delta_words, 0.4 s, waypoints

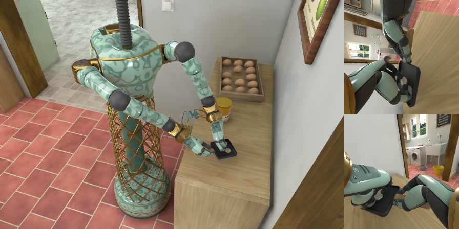R 155 777 637, 78 58 21, 26 0 -97, 5, tips 13 27 104, 13 51 105, 5 38 52. L 212 778 661, 50 87 -3, 5 0 100, 10, tips 14 -23 91, 15 -54 92, 5 -37 56. Camera 841, 0 68 74, 100 0 0

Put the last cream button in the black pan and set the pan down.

R right 0 close 5t503528487i505473486m500500500 L up 20 away 3 open 12t499508500i499491500m500500503
